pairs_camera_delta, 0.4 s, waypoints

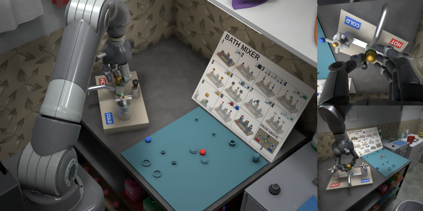R -146 -103 1813, 0 71 70, -53 -60 60, 27, tips 0 -24 174, 30 23 177, 0 26 178, -30 24 177. Base. Camera 1343, 0 -71 -71

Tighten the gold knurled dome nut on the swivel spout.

position x=-1 y=+0 z=-1 rotation rx=-0.1 ry=+18.3 rz=+18.3 grip=-17 thumb thumb_x=+0 thumb_y=+10 thumb_z=-3 index index_x=+0 index_y=-5 index_z=-1 middle middle_x=+0 middle_y=-11 middle_z=-3 ring ring_x=+0 ring_y=-5 ring_z=-1 | base forward=+0 left=+0 turn_left=+0.0
